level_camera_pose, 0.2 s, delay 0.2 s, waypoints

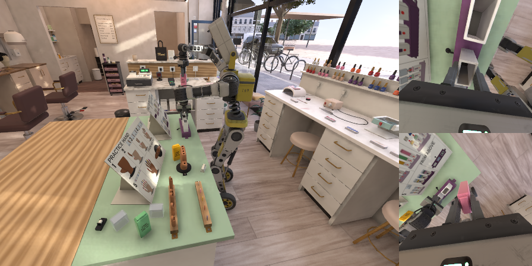R -132 298 1483, 0 100 0, 34 0 94, 23. L -115 593 1245, 0 100 0, 98 0 19, 34. Base. Camera 696, 1 51 86, 100 -2 0
R467575621500600500534500594023 L471648561500600500598500519034 B500500500

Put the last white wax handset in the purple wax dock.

R467574621500600500533500594000 L471648561500600500598500519053
